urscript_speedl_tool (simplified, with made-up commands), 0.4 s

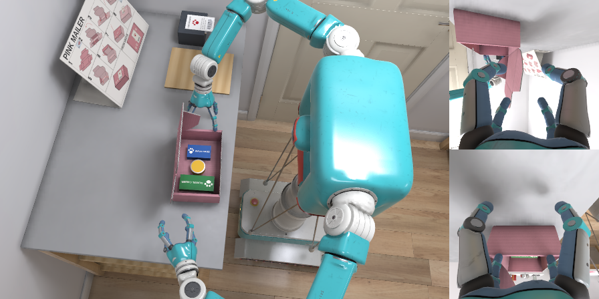R -25 1201 669, -3 92 -39, 67 -27 -69, 126, tips 0 -68 123, 68 0 123, 0 71 122, -69 0 123. L -90 1098 248, -28 34 90, -60 67 -45, 77, tips 0 45 123, 45 0 123, 0 -45 124, -44 0 123. Base. Camera 2115, 4 91 41, 100 -5 0

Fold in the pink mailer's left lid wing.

right: speedl(in_tool([0.000, 0.002, 0.000, 0.00, 0.01, -0.01]), a=5)
right: rq_move(31)
right: set_thumb([0.000, 0.000, 0.000])
right: set_index([0.000, 0.000, 0.000])
right: set_middle([0.000, -0.007, 0.001])
right: set_ring([0.000, 0.000, 0.000])
left: speedl(in_tool([-0.048, 0.034, 0.030, 0.20, -0.25, 0.09]), a=5)
left: rq_move(98)
left: set_thumb([0.000, 0.000, 0.000])
left: set_index([0.000, 0.000, 0.000])
left: set_middle([0.000, 0.000, 0.000])
left: set_ring([0.000, 0.000, 0.000])
set_base([0.000, 0.000, 0.000])
